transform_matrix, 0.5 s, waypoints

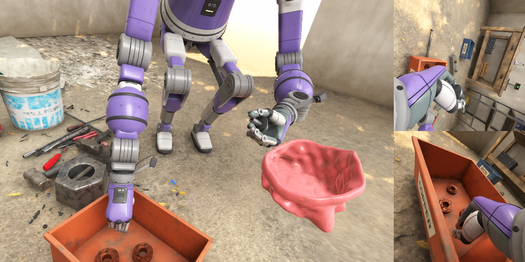R 481 -274 62, -5 -4 -100, 99 -10 -4, 0, tips 16 33 123, 18 51 122, 6 46 60, -11 43 56. L 520 -4 441, 12 -91 39, -66 22 72, 4, tips 14 -33 123, 17 -59 124, 7 -45 63, -11 -43 56. Camera 881 -257 652, -80 29 -52, 24 96 16
right matrix: 0.098 0.994 -0.046 0.481 0.994 -0.100 -0.041 -0.274 -0.045 -0.042 -0.998 0.062; gripper: 0.000; thumb: 0.016 0.033 0.123; index: 0.018 0.051 0.122; middle: 0.006 0.046 0.060; ring: -0.011 0.043 0.056
left matrix: 0.742 -0.658 0.125 0.520 0.346 0.217 -0.913 -0.004 0.574 0.721 0.389 0.441; gripper: 0.004; thumb: 0.014 -0.033 0.123; index: 0.017 -0.059 0.124; middle: 0.007 -0.045 0.063; ring: -0.011 -0.043 0.056

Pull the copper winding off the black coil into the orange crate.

right matrix: 0.099 0.994 -0.043 0.481 0.994 -0.100 -0.042 -0.274 -0.046 -0.038 -0.998 0.032; thumb: 0.015 0.065 0.108; index: 0.021 0.029 0.109; middle: 0.006 0.045 0.063
left matrix: 0.742 -0.659 0.124 0.520 0.346 0.218 -0.913 -0.004 0.574 0.720 0.389 0.441; gripper: 0.001; thumb: 0.015 -0.040 0.122; index: 0.017 -0.052 0.122; middle: 0.007 -0.044 0.064
